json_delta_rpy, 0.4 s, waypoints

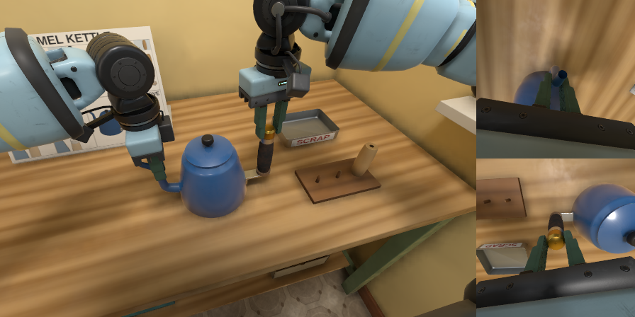R 543 -168 962, 0 0 -100, -19 98 0, 28. L 545 57 900, -1 0 -100, 100 7 -1, 14. Camera 218 -21 1231, 68 -18 -71, -25 -97 0

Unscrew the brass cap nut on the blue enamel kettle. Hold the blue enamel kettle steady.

{"right": {"position": {"x": 0.9, "y": 1.1, "z": 0.4}, "rotation": {"roll": 0.5, "pitch": -0.5, "yaw": 28.7}, "grip": 0.37}, "left": {"position": {"x": 0.2, "y": 0.6, "z": 0.0}, "rotation": {"roll": 0.1, "pitch": -0.1, "yaw": -0.1}, "grip": 0.09}}
